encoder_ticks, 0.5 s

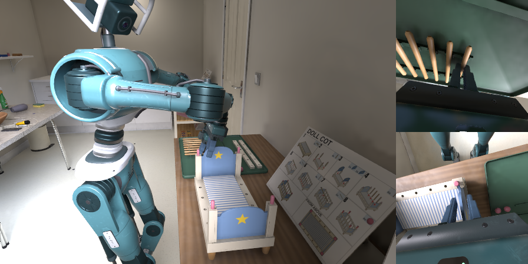R joints 87 14 -101 95 -81 83 -110, 367 -7 971, -24 -5 -97, -16 99 -1, 24. L joints 64 60 -102 96 -91 73 -135, 323 318 814, -37 -6 -93, 16 -99 0, 8. Torso joints 478. Base. Camera 360 -794 1352, -4 94 -35, 100 4 0
3039,2207,898,3130,1132,2997,799,24,2776,2726,886,3136,1011,2874,507,8,478,0,0,2048

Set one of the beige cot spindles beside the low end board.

3096,2235,945,3173,1172,3021,825,24,2827,2733,927,3162,1095,2962,544,0,478,0,0,2048
